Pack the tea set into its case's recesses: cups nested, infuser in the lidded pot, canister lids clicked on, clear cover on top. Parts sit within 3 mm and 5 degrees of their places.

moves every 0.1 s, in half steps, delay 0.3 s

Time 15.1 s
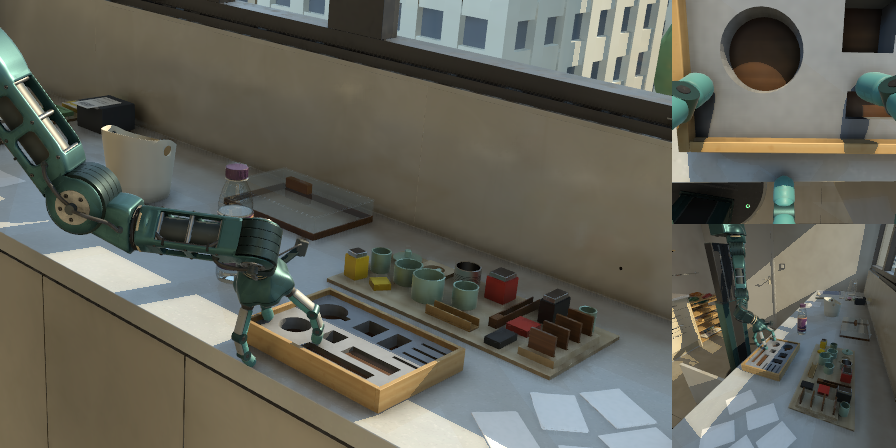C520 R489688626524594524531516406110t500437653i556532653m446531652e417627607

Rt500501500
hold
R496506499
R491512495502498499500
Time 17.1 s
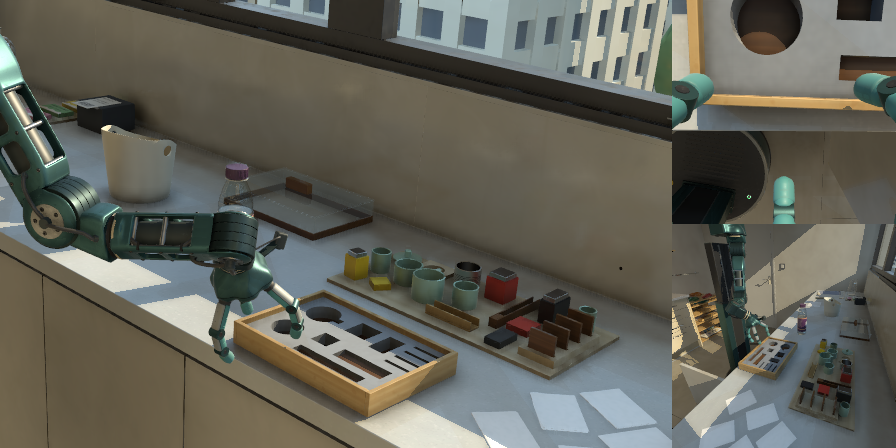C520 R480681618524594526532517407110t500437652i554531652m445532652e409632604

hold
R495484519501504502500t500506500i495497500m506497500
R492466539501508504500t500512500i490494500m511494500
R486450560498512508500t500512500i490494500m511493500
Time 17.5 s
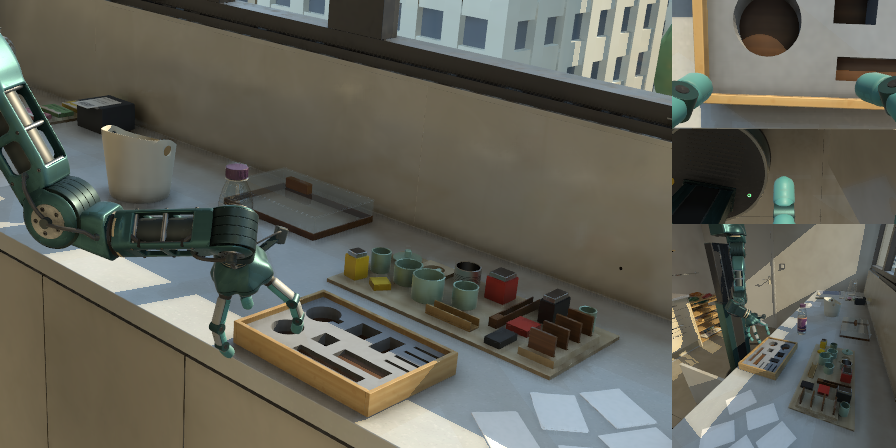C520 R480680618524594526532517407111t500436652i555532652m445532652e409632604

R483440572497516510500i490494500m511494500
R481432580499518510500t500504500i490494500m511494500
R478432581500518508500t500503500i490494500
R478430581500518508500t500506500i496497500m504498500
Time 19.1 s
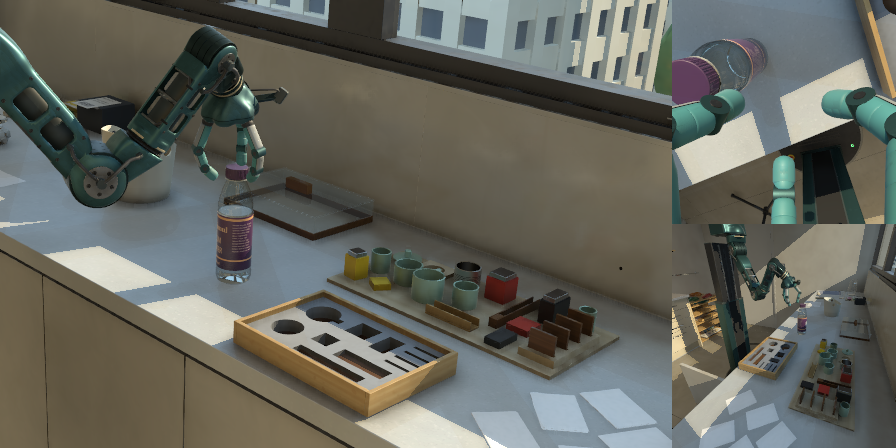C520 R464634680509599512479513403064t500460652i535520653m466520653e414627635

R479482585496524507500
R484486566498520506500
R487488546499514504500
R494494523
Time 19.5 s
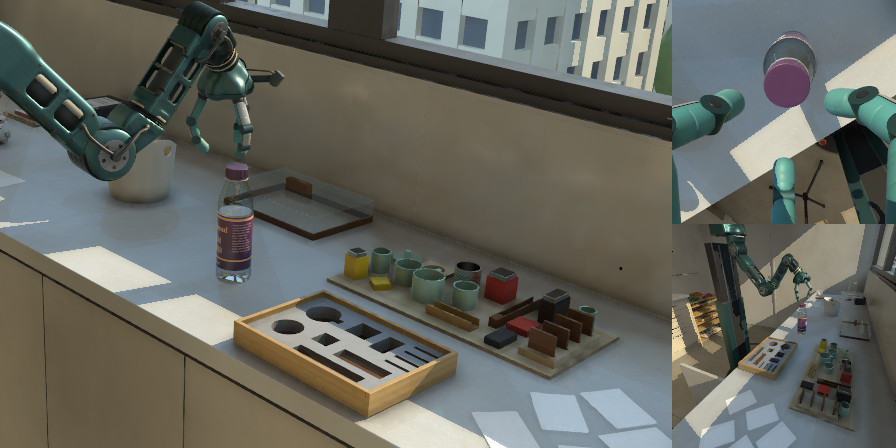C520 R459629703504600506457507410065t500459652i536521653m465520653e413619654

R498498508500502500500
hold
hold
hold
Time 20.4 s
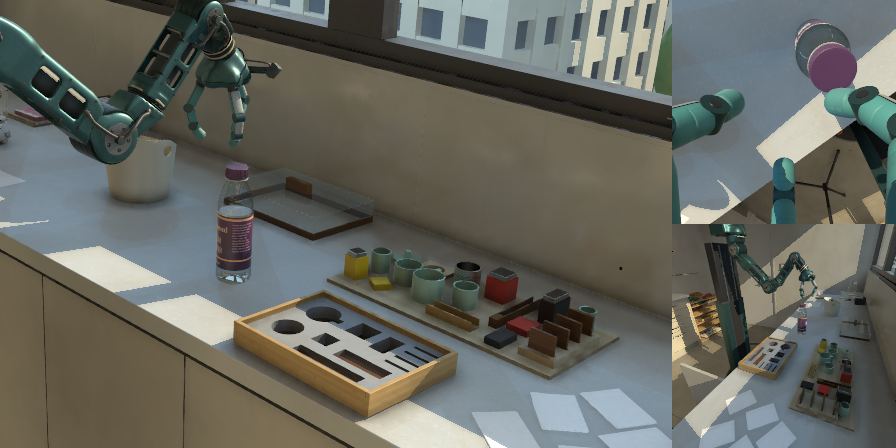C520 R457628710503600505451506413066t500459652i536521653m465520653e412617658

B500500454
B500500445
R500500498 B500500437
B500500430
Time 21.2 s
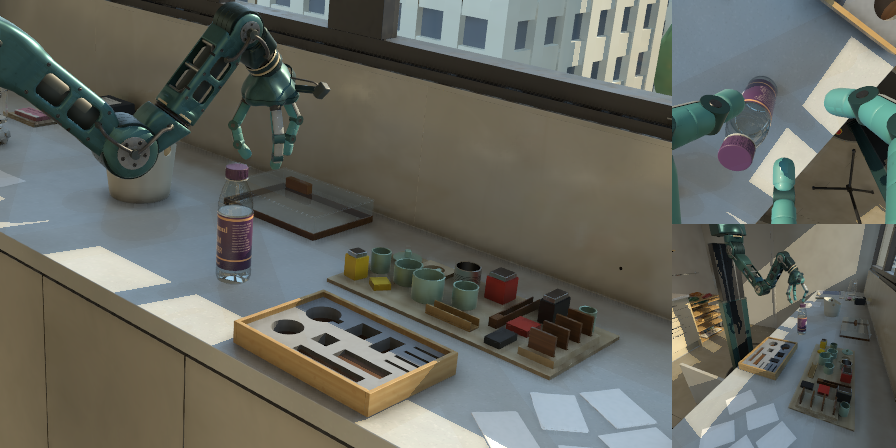C520 R484627673504600504428506431066t500459652i536521653m465520653e426617638

R500500500 B500500417
B500500419
B500500422
B500500426
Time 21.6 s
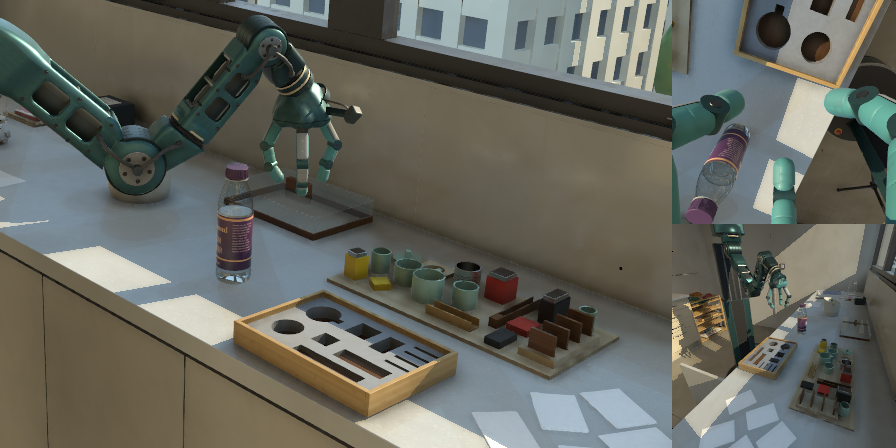C520 R497628639505600503413506450066t500459652i536521653m465520653e432617619

B500500432
B500500440
B500500448
R499500503 B500500456
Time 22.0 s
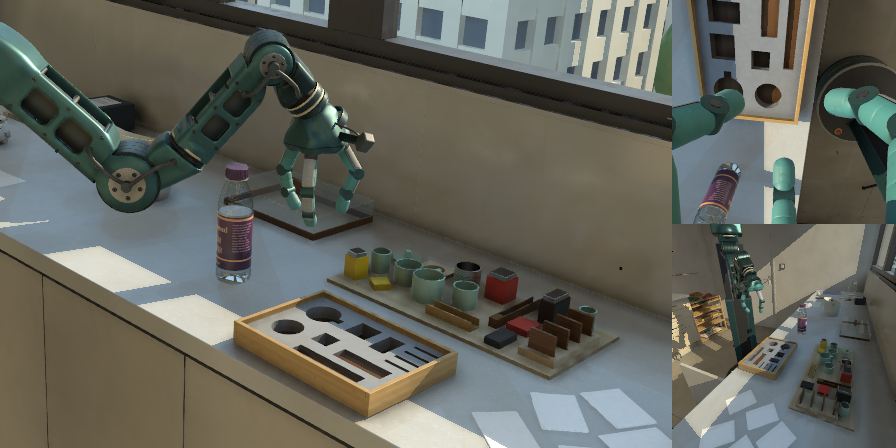C520 R501628610505600502405506468066t500459652i536521653m465520653e433617605

B500500466
B500500477
R500500503 B500500488
R501500504 B502500492
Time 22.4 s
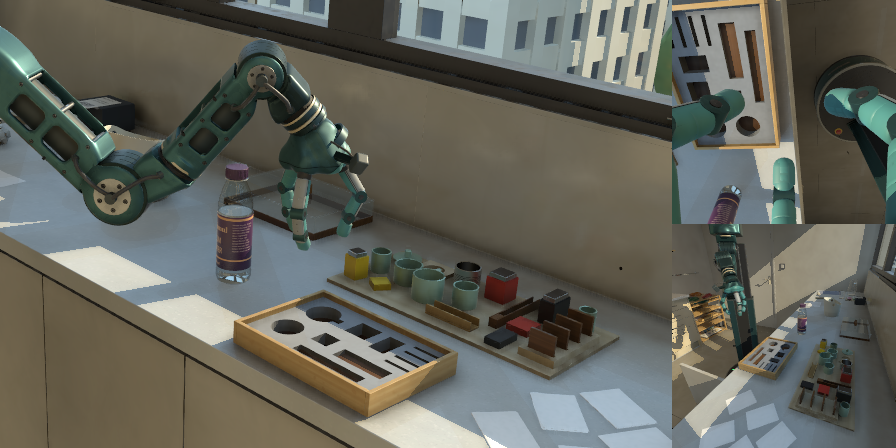C520 R500628587506600501402506483066t500459652i536521653m465520653e432617590

B509500485
B519499470
R505502493 B529499454
B537498442
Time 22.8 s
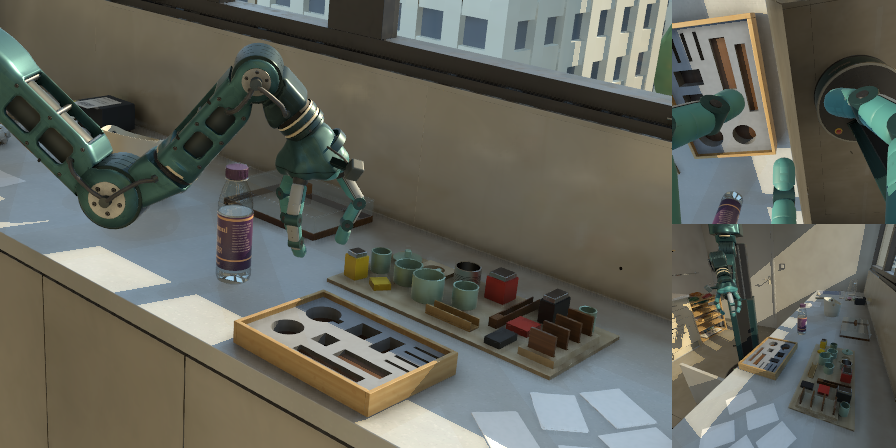C520 R500627582506600501401506487066t500459652i536521653m464521653e433617587

B543498433
R503502494 B546497428
B545497428
R496498499 B542497432
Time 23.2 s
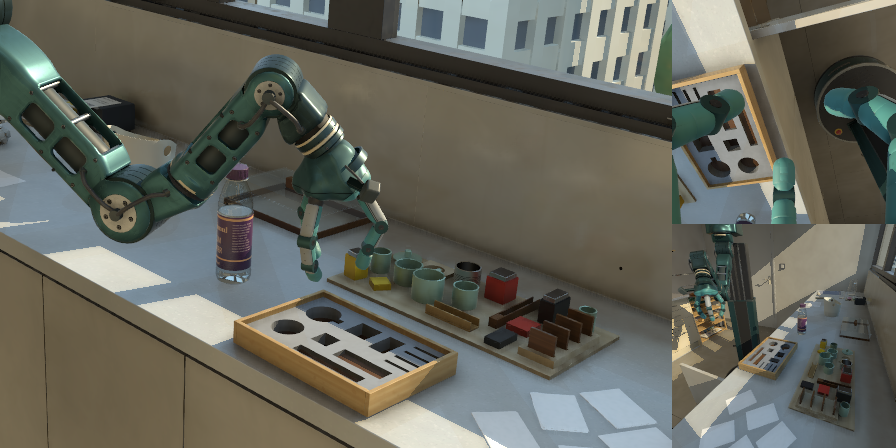C520 R509628553506600500400506503066t500459652i536521653m464521653e443617569

B538498441
B531498453
B522499466
R499498506 B511499482
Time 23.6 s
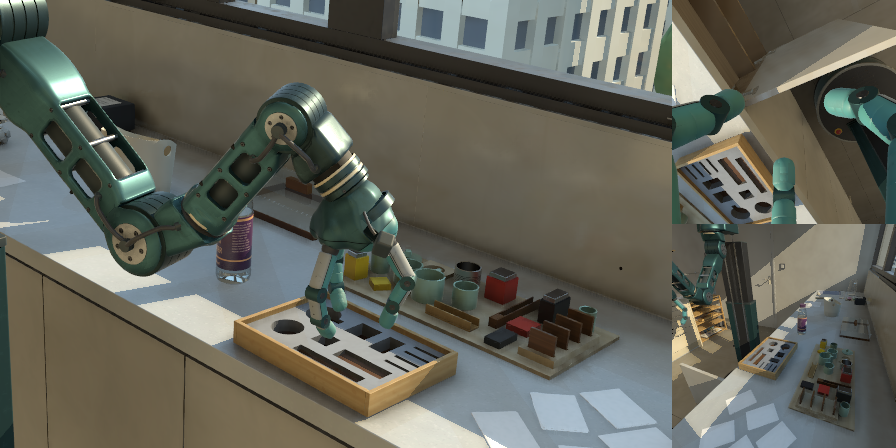C520 R512628515506600499403506523066t500459652i536521653m464521653e451617544

hold
R497496510
R496496507
hold
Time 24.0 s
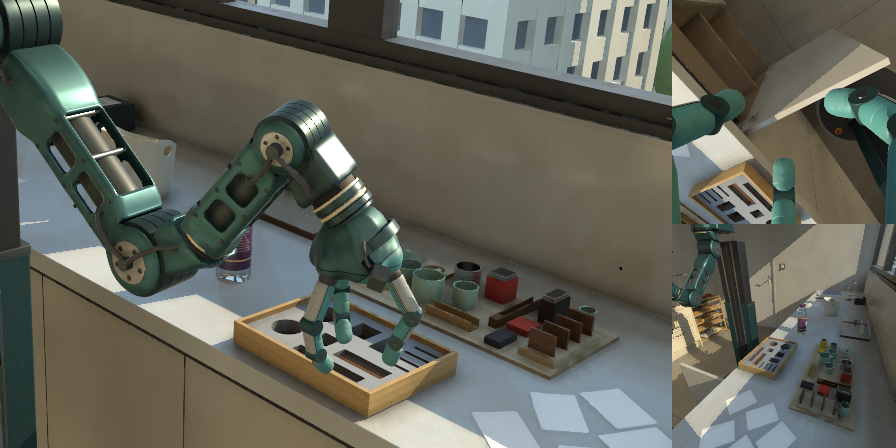C520 R512628502505600499404505529066t500459652i536521653m464521653e452617536

hold
hold
hold
hold
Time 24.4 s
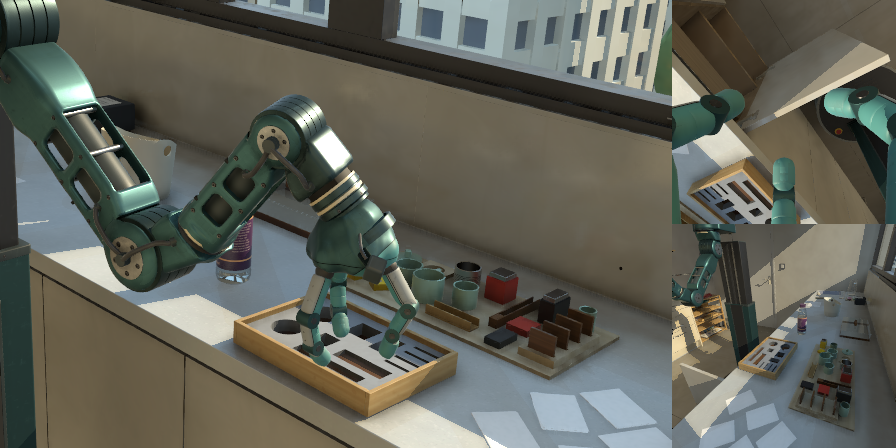C520 R512627504506600499404506529066t500459652i536521653m464521653e452617537

B500500500
E509501
E533503
E566505
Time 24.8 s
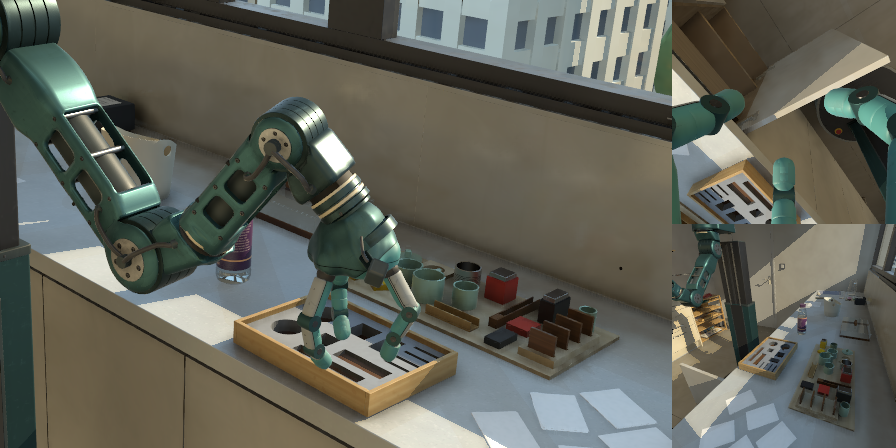C520 R512627504506600499404506529066t500459652i536521653m464521653e452617537

E600508
E624510
E635512
E630511
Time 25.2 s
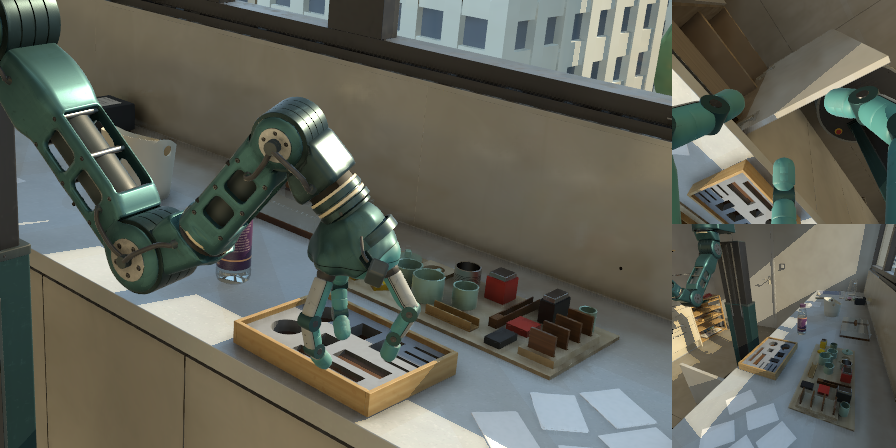C520 R512628504506600499404506529066t500459652i536521653m464521653e452617537

E611509
E577506
hold
hold
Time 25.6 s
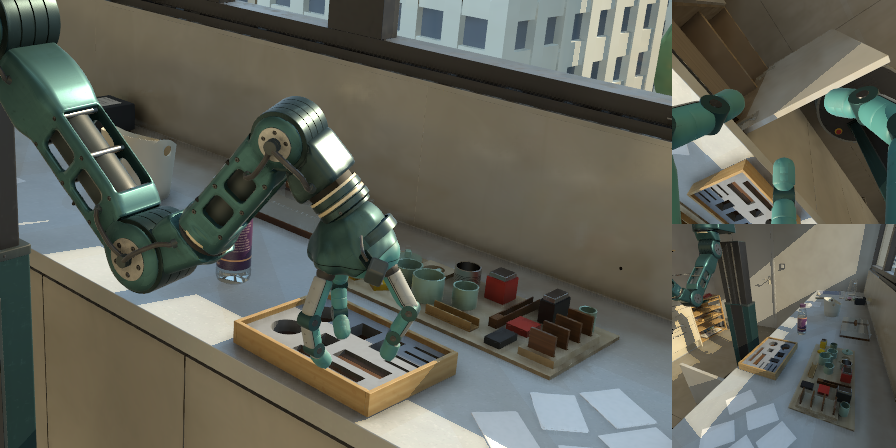C520 R512627504506600499404506529066t500459652i536521653m464521653e452617537

hold
hold
hold
hold
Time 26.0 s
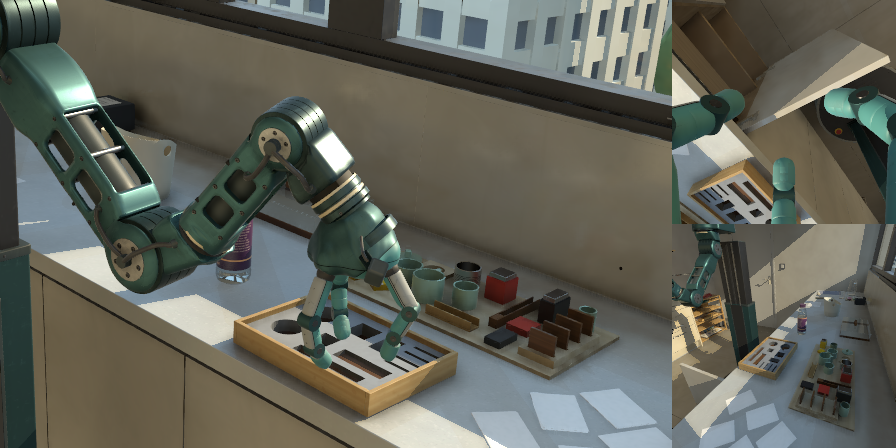C520 R512627504506600499404506529066t500459652i536521653m464521653e452617537

hold
B500500505
B500500519
R500500502 B500500537
R503500504 B500500549
B500500547
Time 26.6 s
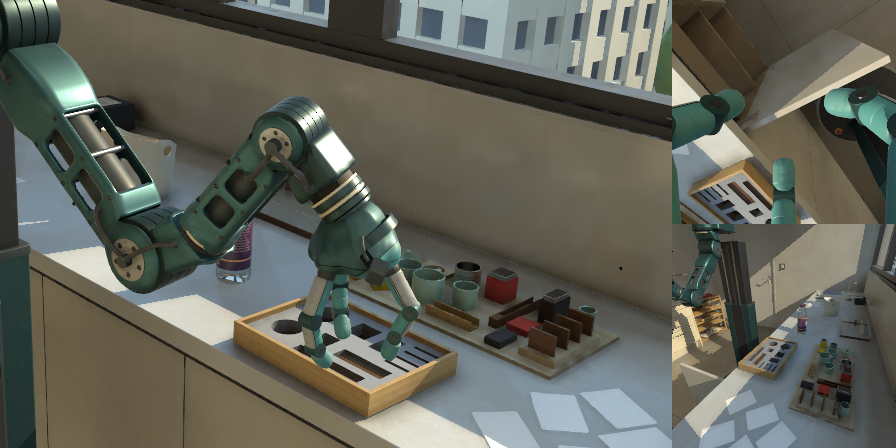C520 R513627506506600499404506527066t500459652i536521653m464521653e453617538

B500500534
B500500516
R496500494 B502500508
B504500513
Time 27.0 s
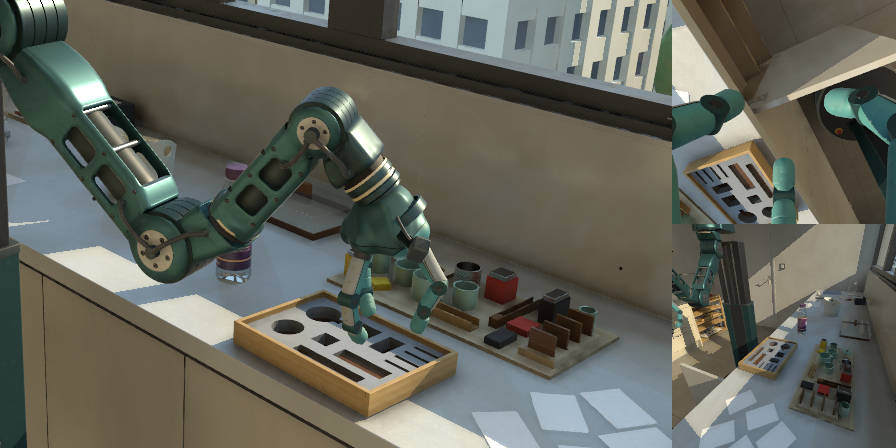C520 R522628523506600499401506515066t500459652i536521653m464521653e458617545

B507500526
R504502502 B510500538
R506500506 B512501548
B514501557
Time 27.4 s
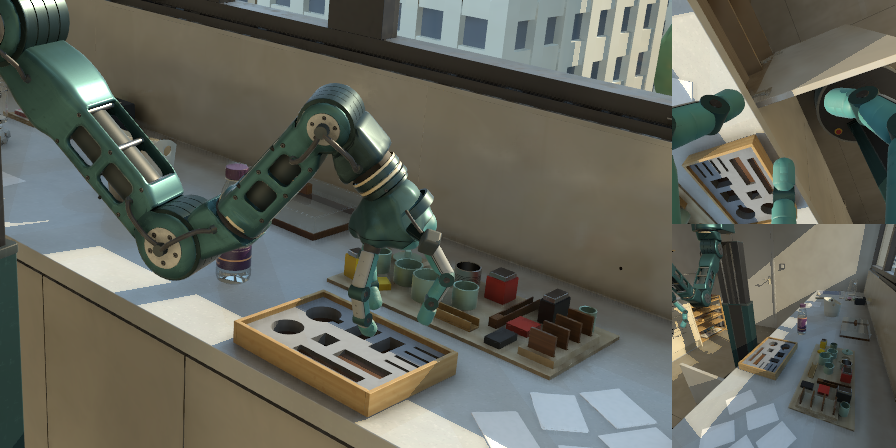C520 R525627528506600500401506510066t500459652i536521653m464521653e461617549

R502500502 B516501564
B518501569
R500500500 B519501575
B520502580
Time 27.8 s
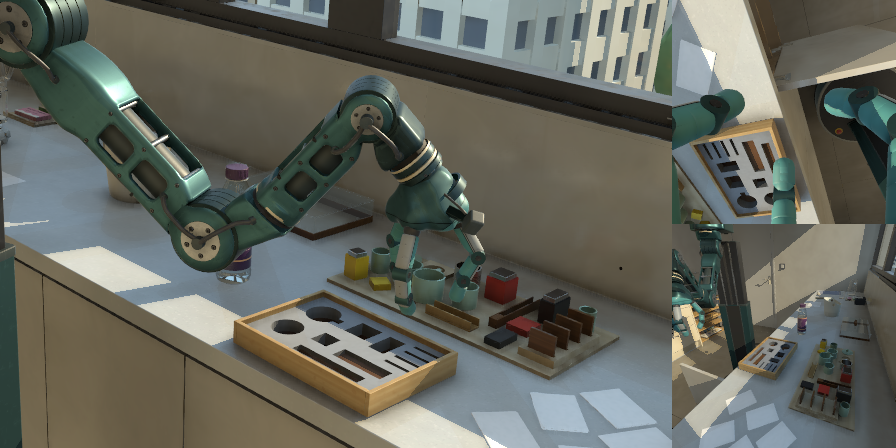C520 R538627548506600501400506495066t500459652i536521653m464521653e471617559

B521502584
B522502584
R499500502 B522502583
B521502582
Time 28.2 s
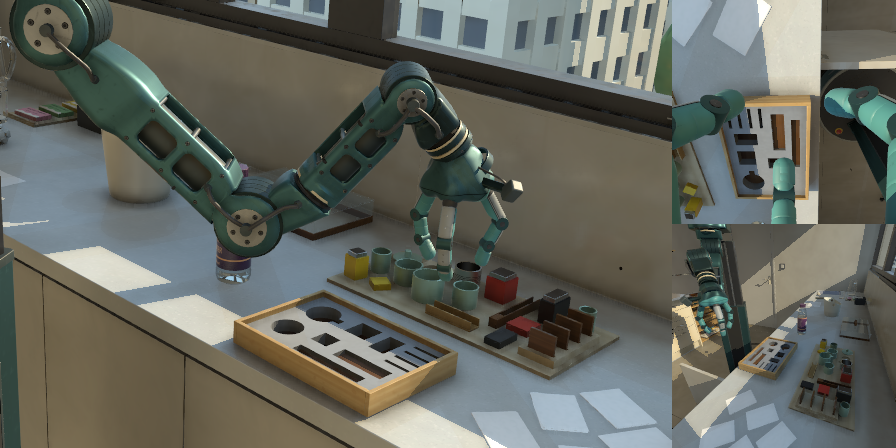C520 R550628580505600502404506472066t500459652i536521653m464521653e482617575

B520502579
B519502573
B517501567
B515501560
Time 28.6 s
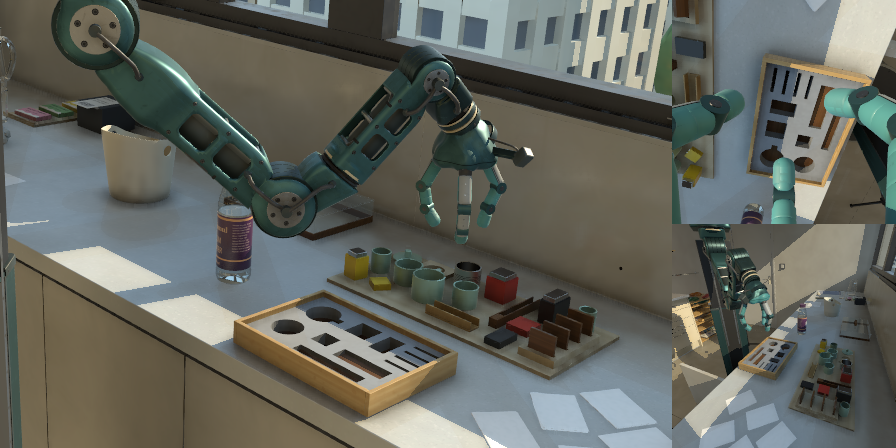C520 R554628611505600503412506453066t500459652i536521653m464521653e488617589

B513501552
B512501543
R500498497 B509501533
B506501523
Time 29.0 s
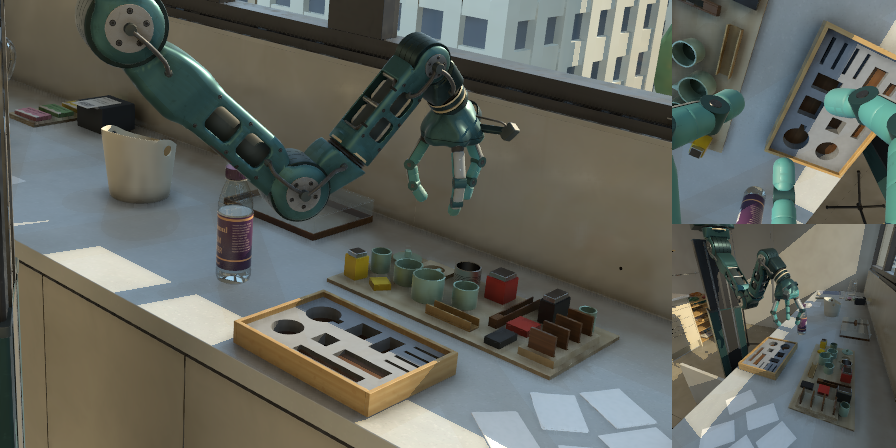C520 R552628639504600504423506437066t500459652i536521653m464521653e492617606

R500500497 B503501512
R499500496
hold
hold
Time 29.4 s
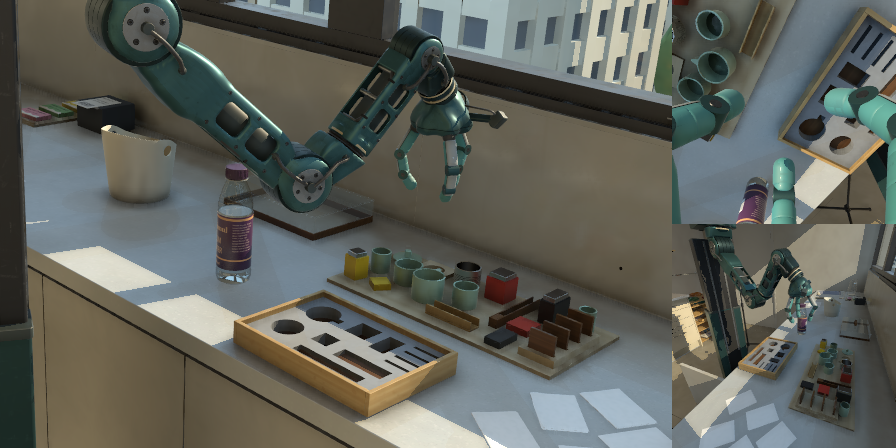C520 R550628653504600504429506430066t500459652i536521653m464521653e492617616

hold
hold
B500500500
R500508500e500508500
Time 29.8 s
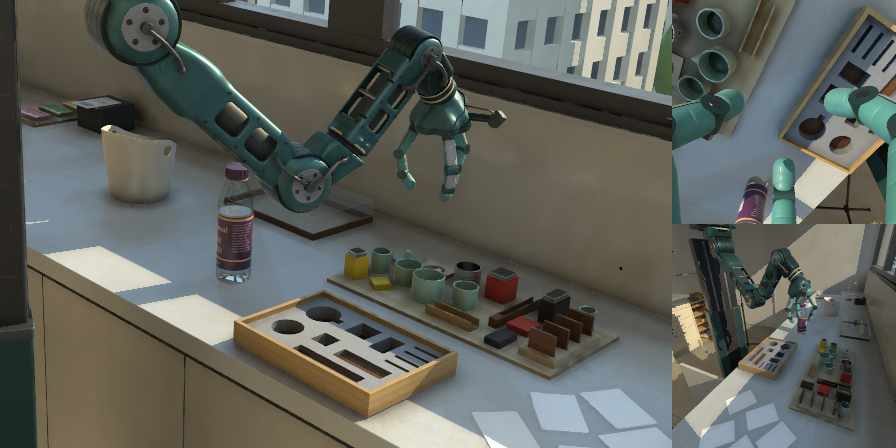C520 R550628652504600504429506430066t500459652i536521653m464521653e492617616

R499522498e500524500
R499540498e500540500
R500550500e497548500
R501556502e496550498
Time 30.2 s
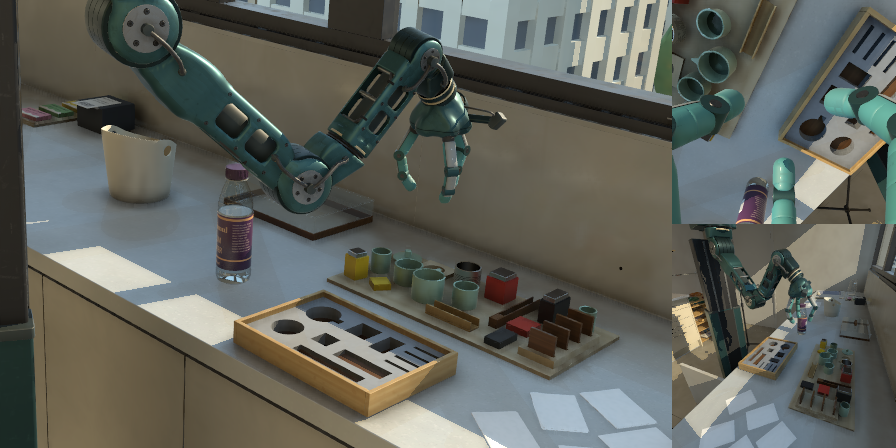C520 R550630652504600504429506430066t500459652i536521653m464521653e492619616

R501552502e496548498
R500544500e500544500
R499542498e500542500
R499540498e500540500
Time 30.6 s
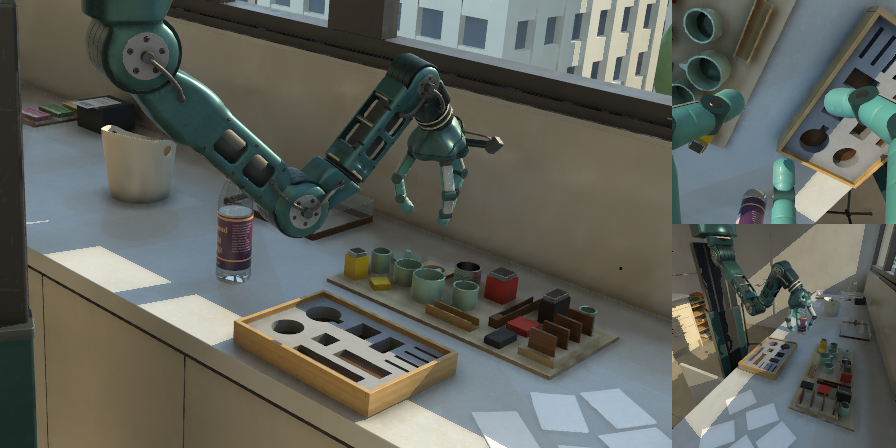C520 R550640652504600504429506430066t500459652i536521653m464521653e492627615

R500540500e500540500
R500532500e504536502
R500518500e505526503
hold
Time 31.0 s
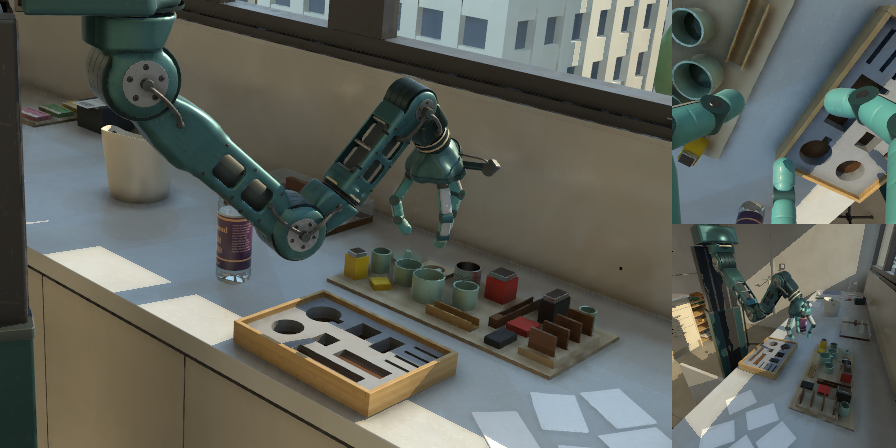C520 R550650652504600504429506430066t500459652i536521653m464521653e492638615

hold
R500500500
hold
hold
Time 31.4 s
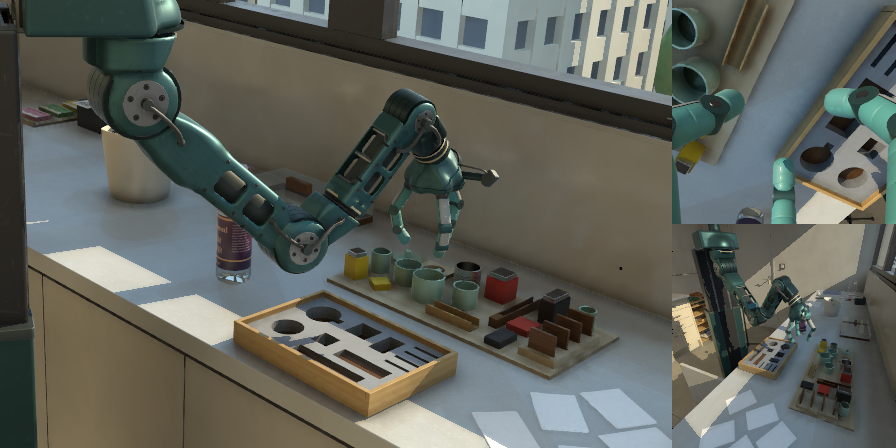C520 R550652652504600504429506430066t500459652i536521653m464521653e493641616

R507510505
R514526511
R526544520500498500500
R537556526
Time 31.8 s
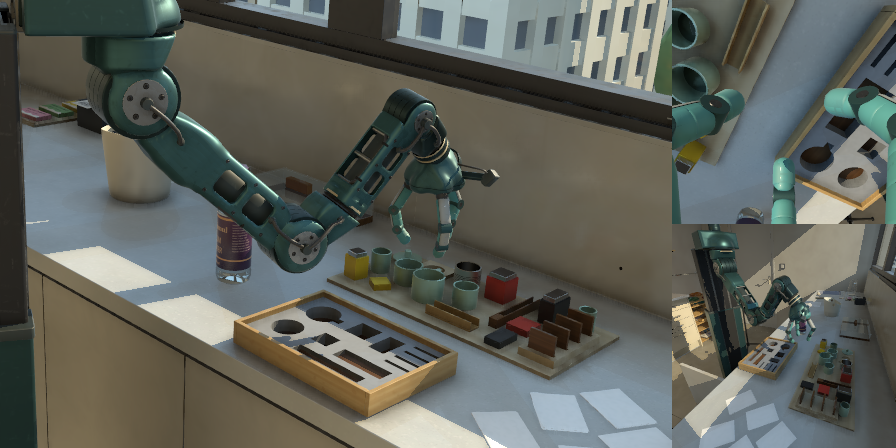C520 R550653652504600504429506430066t500459652i536521653m464521653e492641616

R540560530500498500500
R537556526
R529546523500498500500
R521536516
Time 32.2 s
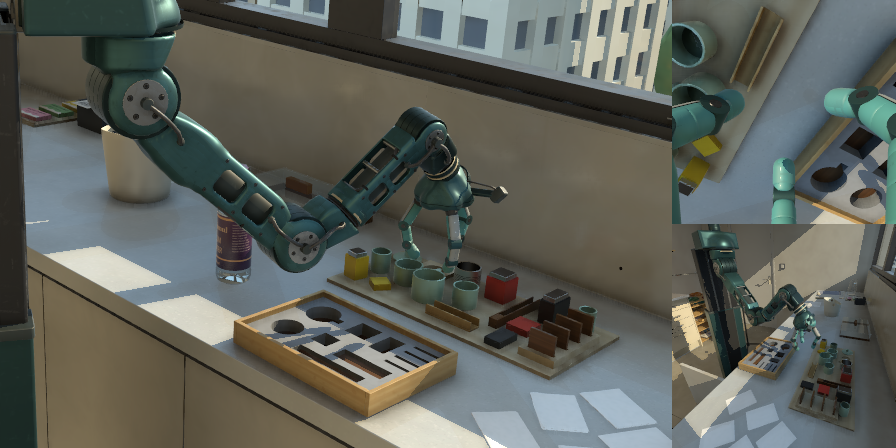C520 R557663657503600504429505429066t500459652i536521653m464521653e493641616

R513522510
hold
R501500502
hold
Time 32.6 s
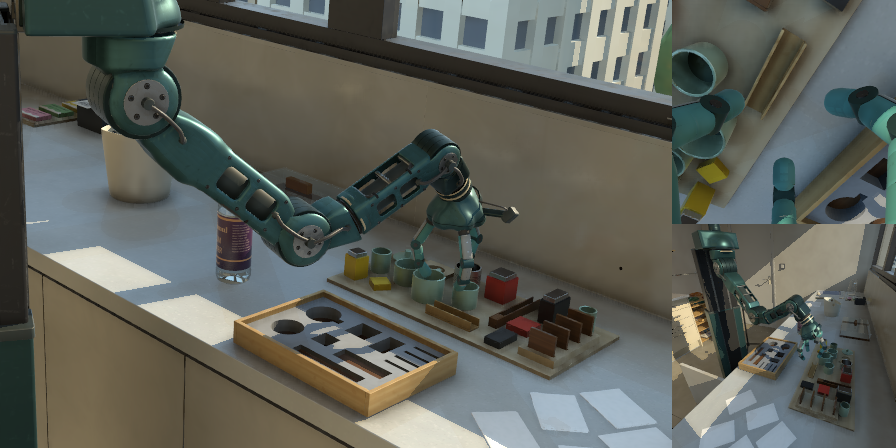C520 R562671661503600504430504429066t500459652i536521653m464521653e494639617

Ri499500500m501500500
R501516502t500501500i498499500m502499500
R503542503499498498500t500508498i489493497m511493497
R503560503t500502500i498499500m502499500
R502560506t500507499i491495498m509495498
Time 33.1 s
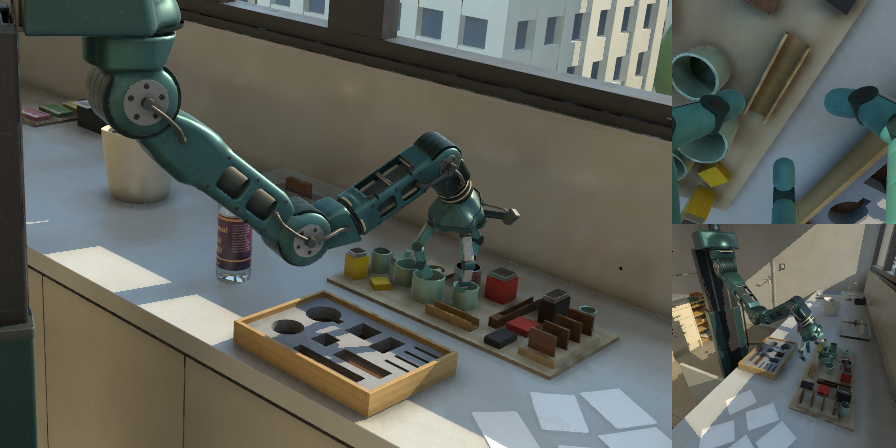C520 R562672661503600504430505429065t500459652i535520653m465520653e494639617

R501554504502498499500t500499501i503502501m497502501
R501546502i502501501
R502534499
R500524500
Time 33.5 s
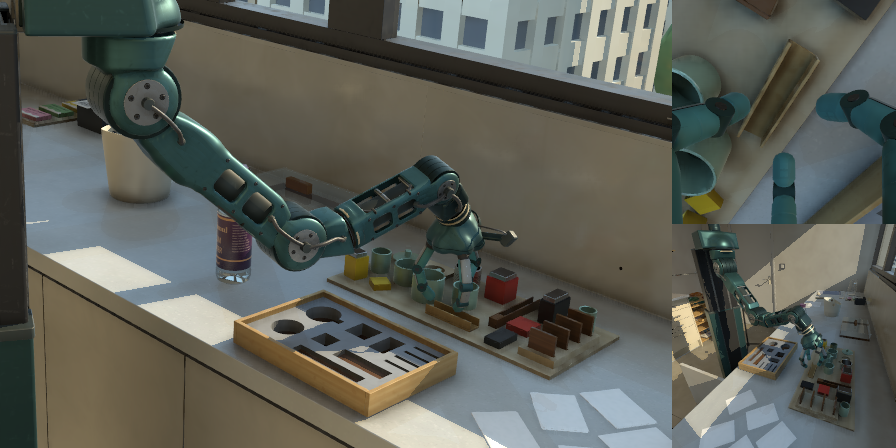C520 R563684662504600503431505428050t500465652i528516651m472516651e491641617

R500514500
hold
hold
R500500500i499500500
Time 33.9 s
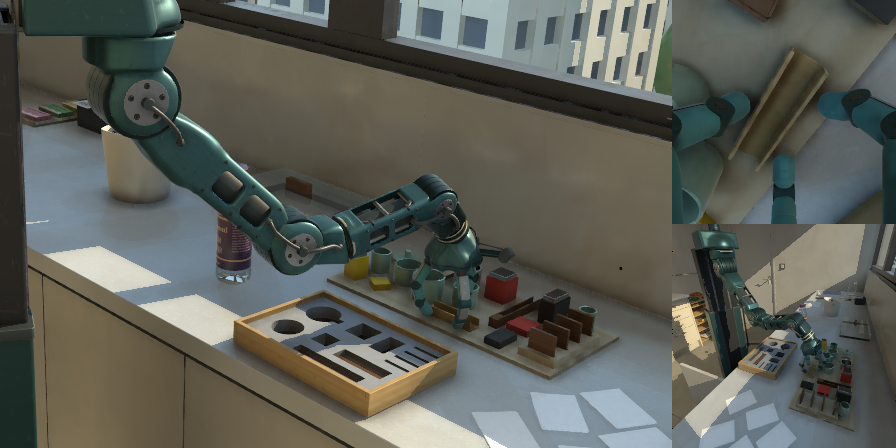C520 R563690662504600504431506427057t500463652i532518653m468518652e491642616

Rt500505500i494497500m505497500
Rt500511500i490494500m510494500
Rt500511500i489494500m510494500
Rt500511500i489494500m510494500
Rt500501499i497498498m502499499
Rt500505497i494496496m506497497
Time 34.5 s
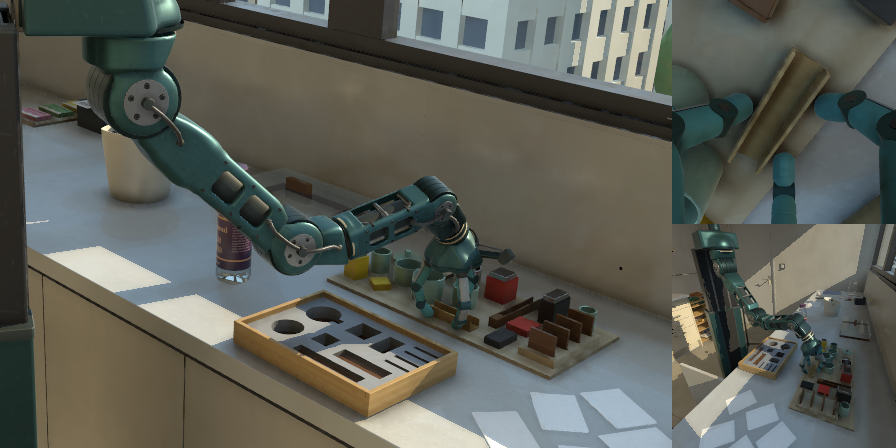C520 R563690662504600504431506427048t500468652i528516653m472516652e491642616

Rt500510495i489494493m510494494
Rt500512495i490494495m510494495
Rt500513495i491494496m509494496
Rt500512496i494495498m506495498
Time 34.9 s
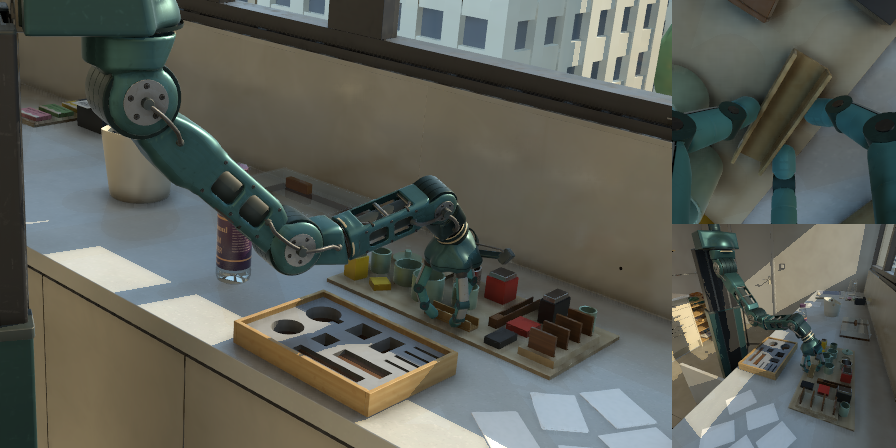C520 R563690662504600504431506427036t500471652i521512651m478513652e491642616

Ri494495498m505495498
Ri495495498m505495498
Rt500513496i495494498m505495498
R496486495i495494498m504494498
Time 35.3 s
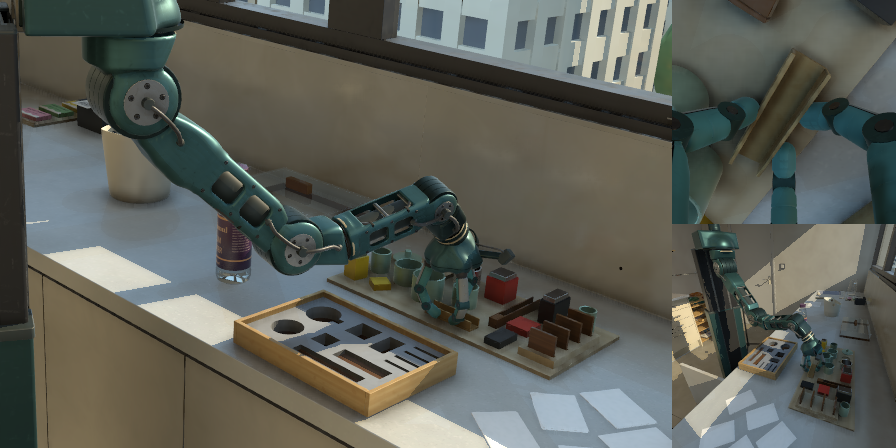C520 R563690662504600504431506427032t500471652i518511650m481511650e491642616

R491464489i495494497m504494497
R478454469t500513495i495493497m504493497
R459458443500498500500i496493497m504493497
R444468425498496501500i496493497m503493498
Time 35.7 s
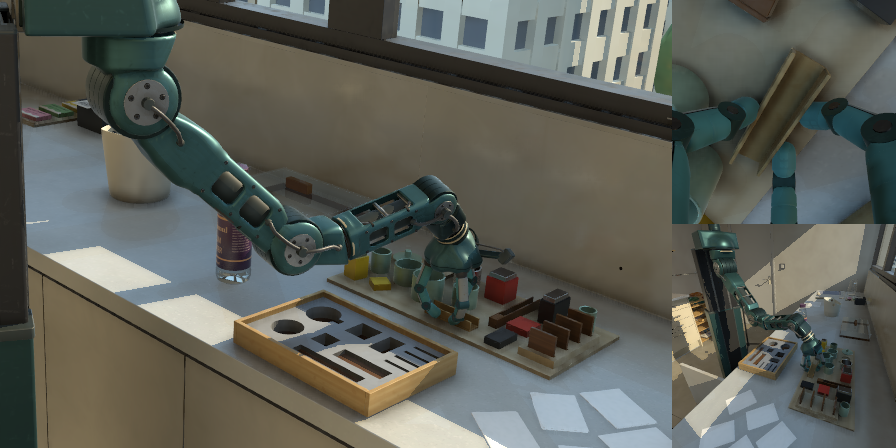C520 R562688662504600504431506427032t500471653i518511651m481511651e490643616

R439474416i497492497m503493498
R436478415i497492497m502492498
R436484415500498500500i497492498m502492498
R436490415i497492498m502492498
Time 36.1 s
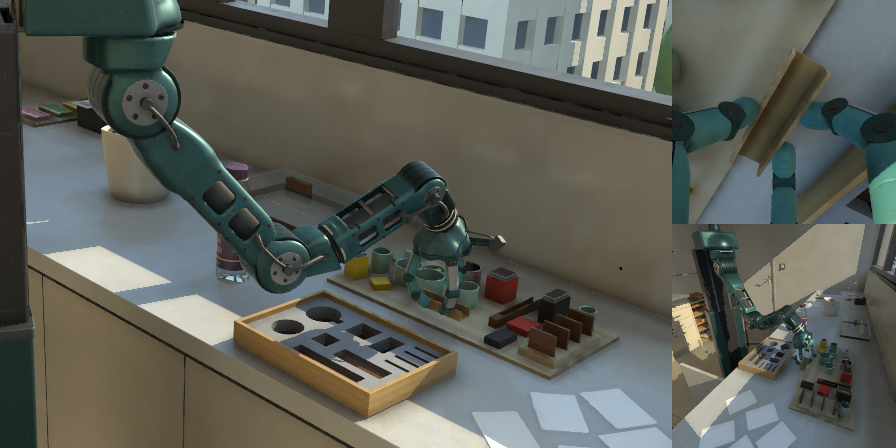C520 R553680650505600504433506426031t500471653i518511651m481511650e483651608

R436498413i498492498m502492498
R436504413500502503500i498492498m502492498
R435510414500504503500t500514495i498492498m501492498
R439512418498504501500i498492498m501492498
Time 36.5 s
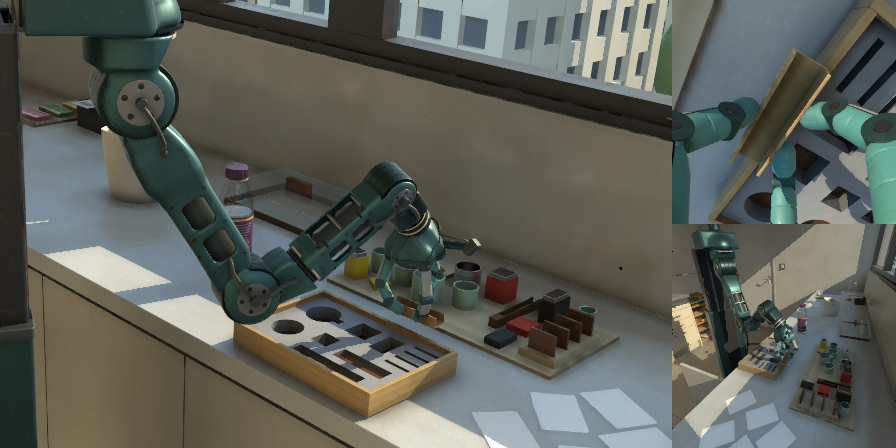C520 R540677632506600504433507426032t500471652i518511651m481511651e472659598

R444514425498504501500i498492498m501492498
R454514437500506503500i498492498m501492498
R465514454i498492498m501492499
R480510472498502501500i498492498m501492499
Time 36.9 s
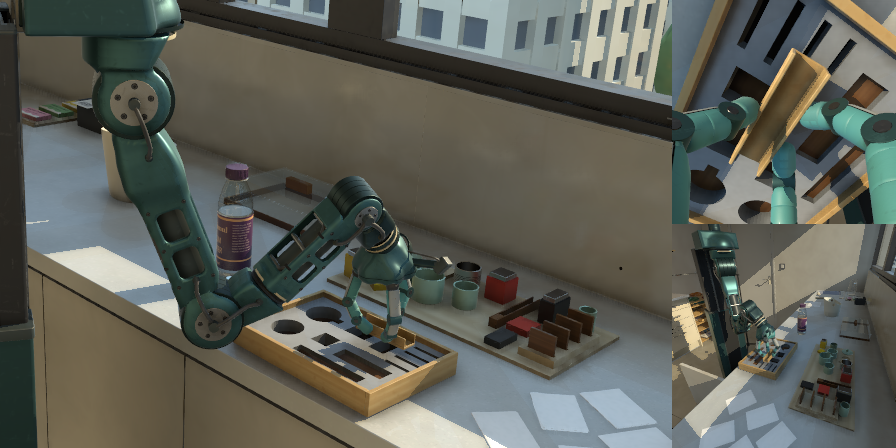C520 R528678616505600504432507427032t500471653i519511651m481511651e463663592

Ri498492498m501492499
Ri498492498m501492498
Ri498492498m501492498
Ri498492498m501492498
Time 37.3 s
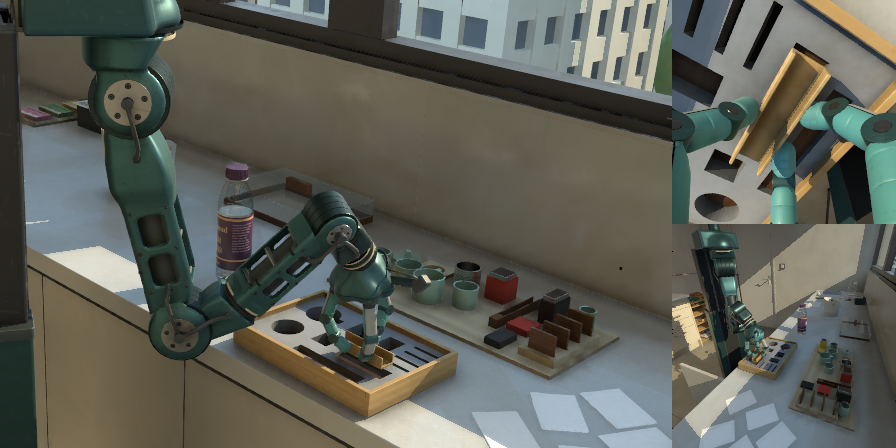C520 R520681606505600504430506429032t500471652i519511651m481511651e454666588

R500502500496502495500t500514494i499492498m501492498
R502508499491502489500i499492498m501492498
R500510500490500488500i499492498m501492498
R500510500i498492498m501492498
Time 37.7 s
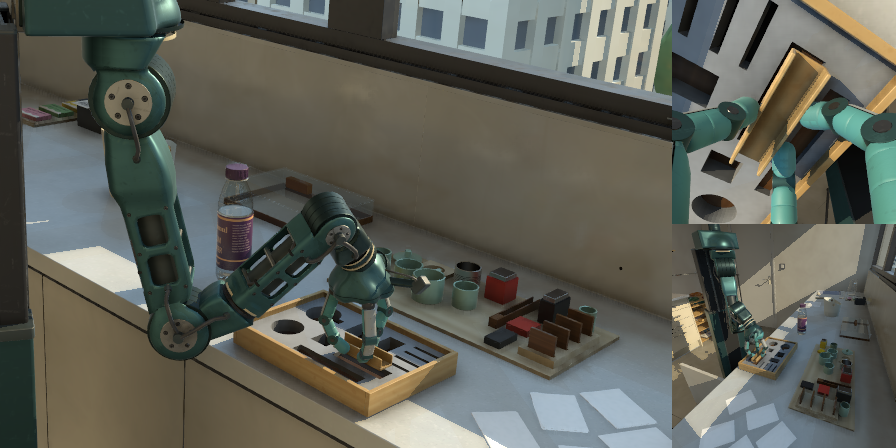C520 R521681606504600504430506429032t500471653i519511651m481511651e454666588

R500512500i498492498m501492498
R501510502i498492498m501492498
R500504503i498492498m501492498
R495502504i498492498m501492498
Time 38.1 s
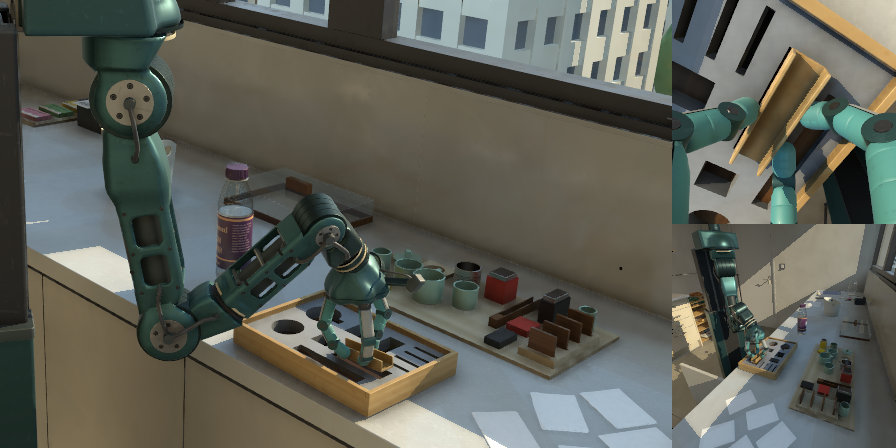C520 R521683606511599498430507429032t500471652i519511651m481511651e450667589

R495502504503500500500i498492498m501492498
R498506501508500506500i498492498m501492498
R503508497512500511500i498492498m501492498
R503508497510500510500i498491498m501492498
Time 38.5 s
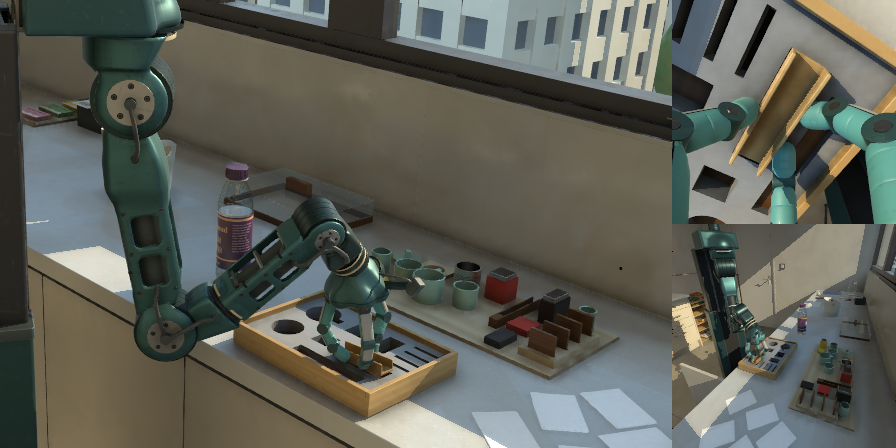C520 R520684606511599498430507429032t500471652i519511651m481511651e449667589

R502506499i498491498m501492499
Ri499492498m501492498
Ri499492498m501492498
Ri499492498m501492498
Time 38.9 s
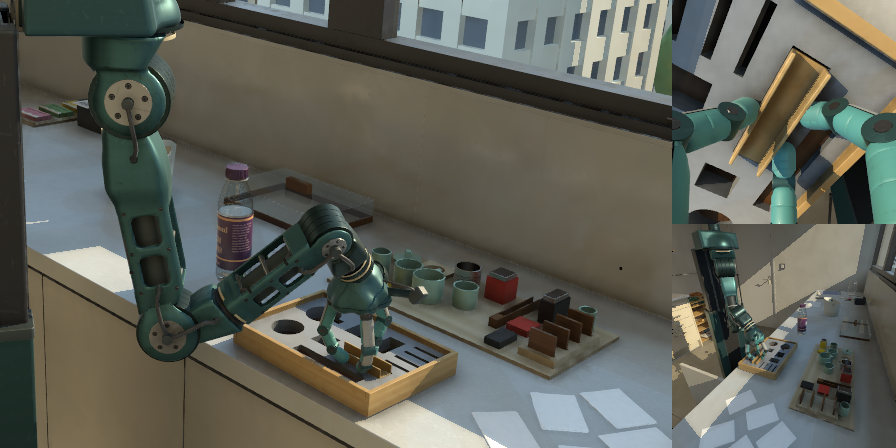C520 R521685606506600505429507430032t500471652i518511651m481511650e451666588

Ri499492499m501492499
Rt500511496i498495499m502495499
R500502500t500504499i500497500m500498500
Rt500499500i501500500m499500500
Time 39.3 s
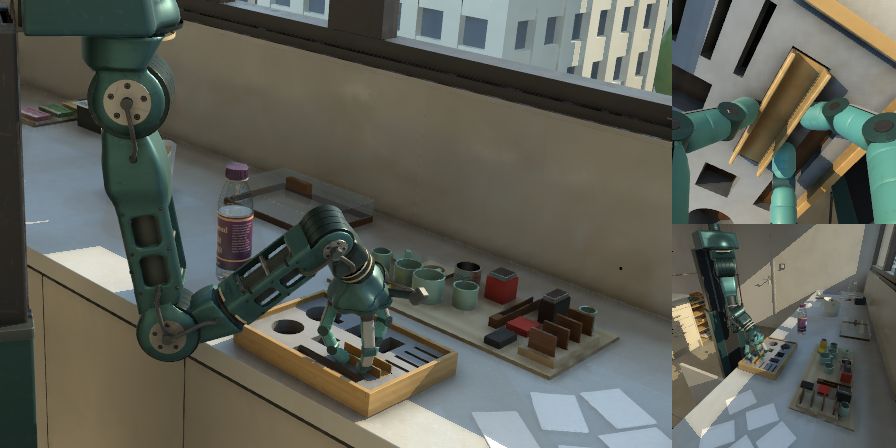C520 R521685606505600505429507430032t500471652i519511650m481511650e451666588

R500500500t500499500i501501500m499501500
R500496500t500499499i502501500m498501500
R504474502t500499499i503502500m497502500
R511452504t500496499i507504500m493504500
